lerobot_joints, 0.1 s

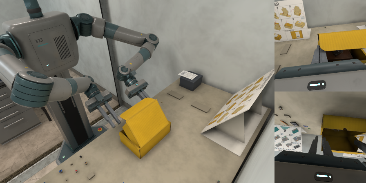R joints 89 3 -127 124 -155 106 141, 572 -4 131, 87 -7 -49, 10 99 3, 20. L joints 61 48 -93 128 -2 -78 93, 641 202 121, 87 -4 -49, -2 -100 3, 2. Torso joints 795. Base. Camera 1050 -301 715, -58 56 -60, 73 68 -8
{"right_j1.pos": 89.3, "right_j2.pos": 2.5, "right_j3.pos": -126.6, "right_j4.pos": 124.4, "right_j5.pos": -155.0, "right_j6.pos": 106.4, "right_j7.pos": 140.7, "right_grip.pos": 15, "left_j1.pos": 60.7, "left_j2.pos": 47.9, "left_j3.pos": -92.8, "left_j4.pos": 128.1, "left_j5.pos": -2.3, "left_j6.pos": -78.2, "left_j7.pos": 93.1, "left_grip.pos": 1, "t1.pos": 795.0, "forward.pos": 0.0, "left.pos": 0.0, "turn_left.pos": 0.0}

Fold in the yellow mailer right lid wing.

{"right_j1.pos": 97.5, "right_j2.pos": 9.0, "right_j3.pos": -126.3, "right_j4.pos": 132.4, "right_j5.pos": -151.8, "right_j6.pos": 96.7, "right_j7.pos": 132.4, "right_grip.pos": 19, "left_j1.pos": 60.9, "left_j2.pos": 48.0, "left_j3.pos": -92.8, "left_j4.pos": 128.0, "left_j5.pos": -1.6, "left_j6.pos": -77.7, "left_j7.pos": 92.9, "left_grip.pos": 0, "t1.pos": 795.2, "forward.pos": 0.0, "left.pos": 0.0, "turn_left.pos": 0.0}
